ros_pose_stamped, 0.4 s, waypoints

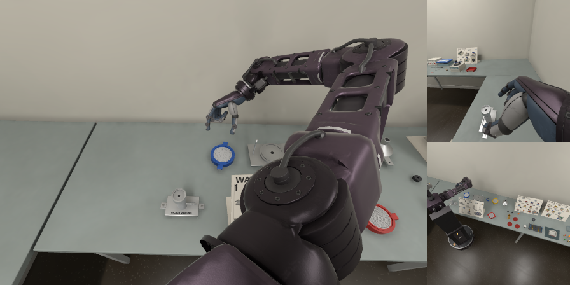R 324 -378 1197, -32 63 -71, 90 45 0, 39, tips 12 4 104, 13 75 105, 5 36 62, -9 34 56, -18 33 50. Base. Head -52 53. Camera 97 -62 1643, 38 -47 -80, -78 -62 0
pose: {position: {x: 0.3241, y: -0.3780, z: 1.1968}, orientation: {x: -0.487, y: -0.785, z: -0.200, w: 0.326}}
gripper: {position: 0.0393}
thumb: {thumb_x: 0.0123, thumb_y: 0.0038, thumb_z: 0.1043}
index: {index_x: 0.0127, index_y: 0.0748, index_z: 0.1053}
middle: {middle_x: 0.0051, middle_y: 0.0364, middle_z: 0.0623}
ring: {ring_x: -0.0086, ring_y: 0.0340, ring_z: 0.0555}
little: {little_x: -0.0183, little_y: 0.0329, little_z: 0.0498}
base: {forward: 0.0000, left: 0.0000, turn_left: 0.000}
head: {pan: -0.901, tilt: 0.920}

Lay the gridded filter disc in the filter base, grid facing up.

pose: {position: {x: 0.3232, y: -0.3786, z: 1.1968}, orientation: {x: -0.487, y: -0.785, z: -0.201, w: 0.326}}
gripper: {position: 0.0389}
thumb: {thumb_x: 0.0123, thumb_y: 0.0037, thumb_z: 0.1041}
index: {index_x: 0.0122, index_y: 0.0744, index_z: 0.1050}
middle: {middle_x: 0.0051, middle_y: 0.0364, middle_z: 0.0624}
ring: {ring_x: -0.0087, ring_y: 0.0340, ring_z: 0.0561}
little: {little_x: -0.0181, little_y: 0.0330, little_z: 0.0498}
base: {forward: -0.0875, left: -0.0449, turn_left: -0.002}
